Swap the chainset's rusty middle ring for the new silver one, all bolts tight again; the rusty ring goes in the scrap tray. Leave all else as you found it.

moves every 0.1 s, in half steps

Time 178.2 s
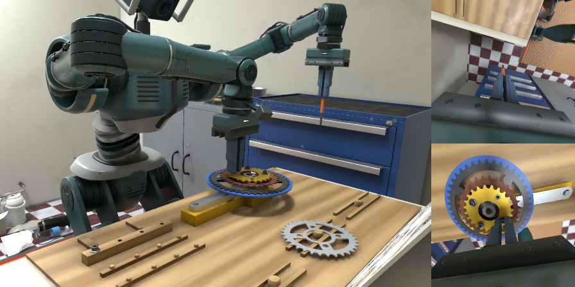C514 R512564445499600500444500417008e454499398 L578525512500600500424500565004e555484583

R502500500500376498500
R502500500500376498500e498504498
R502500500500376500500
R502500500500376500500
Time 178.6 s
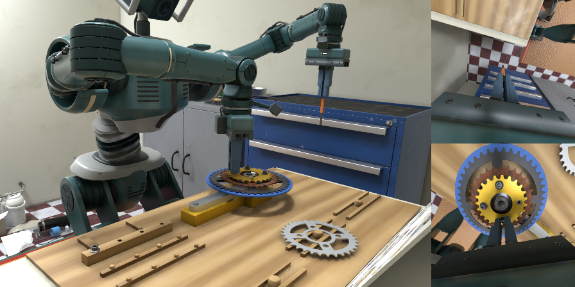C514 R512564445500600500519500402008e454501398 L578525512500600500424500565004e555484583

R502500500500376500500
R502500500500376500500
R502500500500376500500
R502500502500376500500
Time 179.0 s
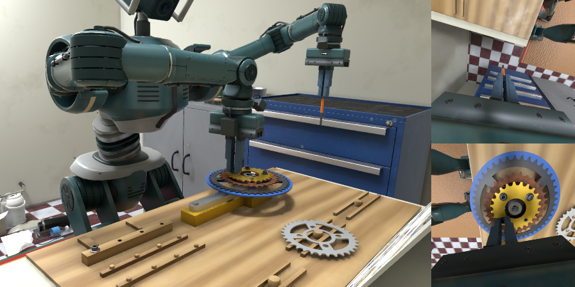C514 R512564445499600500593500463008e454504398 L578525512500600500424500565004e555484583

R502500502500376500500e498502498
R500500502500374500500
R500500500500374500500
R500500500500376500500
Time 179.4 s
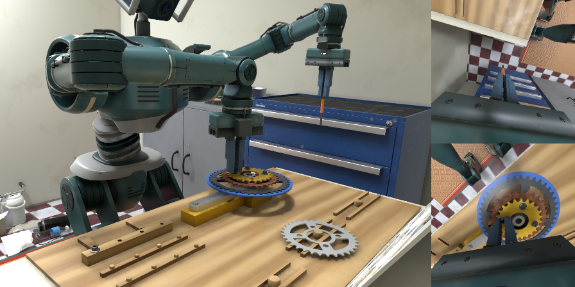C514 R512564445500600500587500550008e454505397 L578525512500600500424500565004e555484583

R500500500500378500500
R500500500500376502500
R500500500500376502500e504502502
R500500500500376500500
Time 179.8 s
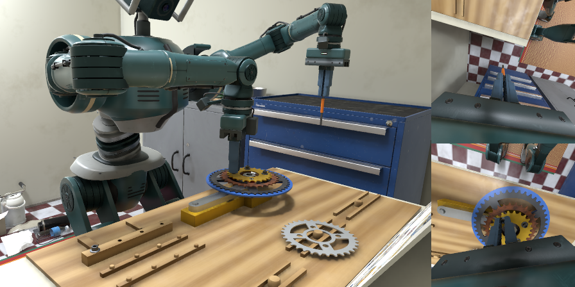C514 R512564445500600500526500597008e454507397 L578525512500600500424500565004e555484583

R500500500500376500500
R500500500500384500500
R500500500500426500500
R500500500500472500500
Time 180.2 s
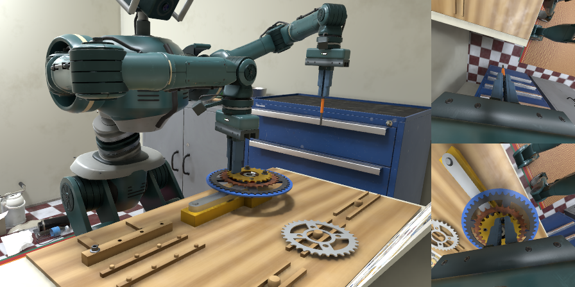C514 R512564445500600500452500588008e454508397 L578525512500600500424500565004e555484583

hold
hold
R500500500500506500506
R500500500500518500500
